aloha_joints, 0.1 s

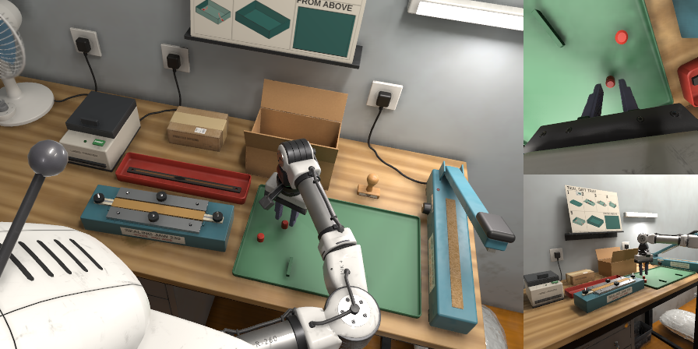R joints 65 93 -84 98 94 -95 48, 740 -147 41, 0 0 -100, 27 96 0, 29. Torso joints 505. Base. Camera 58 -219 945, 66 14 -74, 26 -97 5
[1.143, 1.625, -1.469, 1.712, 1.643, -1.666, 0.844, 0.26, 0.505, 0.000, 0.000, 0.000]

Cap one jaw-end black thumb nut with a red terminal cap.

[1.143, 1.621, -1.473, 1.713, 1.639, -1.663, 0.844, 0.26, 0.505, 0.000, 0.000, 0.000]
